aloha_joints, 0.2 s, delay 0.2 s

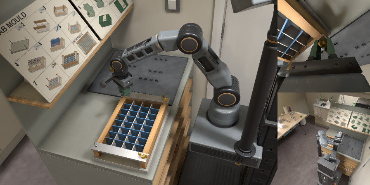R joints -10 26 92 0 62 -51, 538 81 99, 1 0 -100, 87 -49 0, 21. Torso joints 439. Base. Camera 18 934 968, 34 -66 -67, -92 -37 -10
[-0.169, 0.449, 1.598, -0.001, 1.088, -0.895, 0.22, 0.439, 0.000, 0.000, 0.000]

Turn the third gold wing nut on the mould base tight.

[-0.170, 0.449, 1.599, 0.002, 1.090, -0.223, 0.21, 0.439, 0.000, 0.000, 0.000]
